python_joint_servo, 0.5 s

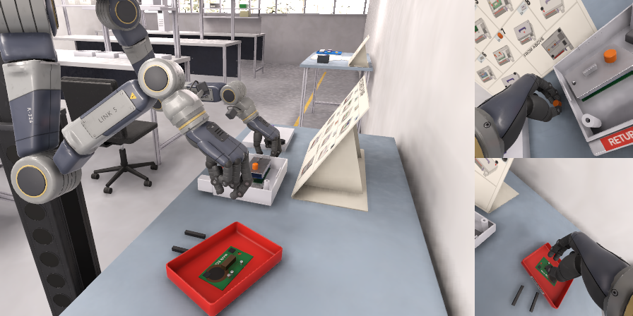R joints 59 15 -56 117 3 -89 17, 452 -264 138, 0 0 -100, 96 -27 0, 16, tips 15 31 124, 24 62 126, 6 62 125, -10 40 66, -22 39 60. L joints 47 26 -69 85 19 -56 9, 538 148 17, 3 -1 -100, -97 26 -3, 10, tips 15 -34 125, 24 -58 126, 6 -59 126, -10 -40 66, -21 -39 59. Torso joints 681. Base. Camera 504 -794 447, -6 91 -42, 100 7 1
right.servo_j([1.025, 0.264, -0.982, 2.041, 0.053, -1.555, 0.299])
right.gripper.move(0.016)
right.move_thumb(0.015, 0.031, 0.124)
right.move_index(0.024, 0.062, 0.126)
right.move_middle(0.006, 0.062, 0.125)
right.move_ring(-0.010, 0.040, 0.066)
right.move_little(-0.022, 0.039, 0.060)
left.servo_j([0.815, 0.454, -1.203, 1.489, 0.328, -0.986, 0.149])
left.gripper.move(0.010)
left.move_thumb(0.015, -0.034, 0.125)
left.move_index(0.024, -0.058, 0.126)
left.move_middle(0.006, -0.059, 0.126)
left.move_ring(-0.010, -0.040, 0.066)
left.move_little(-0.021, -0.039, 0.059)
torso.move(0.681)
base.move(0.000, 0.000, 0.000)

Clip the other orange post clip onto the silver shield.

right.servo_j([1.024, 0.266, -0.981, 2.043, 0.054, -1.558, 0.301])
right.move_thumb(0.015, 0.030, 0.125)
right.move_little(-0.021, 0.039, 0.060)
left.servo_j([0.818, 0.491, -1.210, 1.541, 0.349, -1.046, 0.177])
left.gripper.move(0.000)
left.move_thumb(0.017, -0.053, 0.118)
left.move_index(0.022, -0.048, 0.122)
left.move_middle(0.005, -0.050, 0.121)
left.move_ring(-0.010, -0.040, 0.061)
left.move_little(-0.020, -0.040, 0.055)
